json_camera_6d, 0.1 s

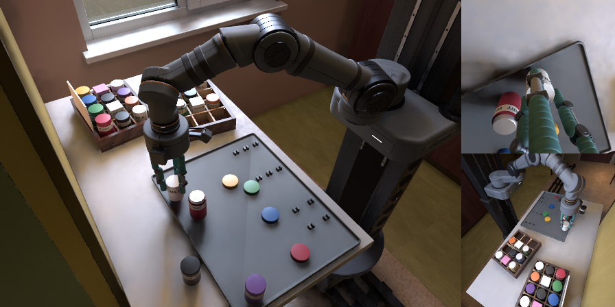R -146 77 916, -2 70 71, -77 -47 44, 43. Camera 779, 2 -70 -72
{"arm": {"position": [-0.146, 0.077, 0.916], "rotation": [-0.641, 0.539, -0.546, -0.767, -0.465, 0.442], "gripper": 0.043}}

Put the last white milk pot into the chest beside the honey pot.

{"arm": {"position": [-0.141, 0.042, 0.898], "rotation": [-0.645, 0.536, -0.544, -0.764, -0.467, 0.445], "gripper": 0.039}}
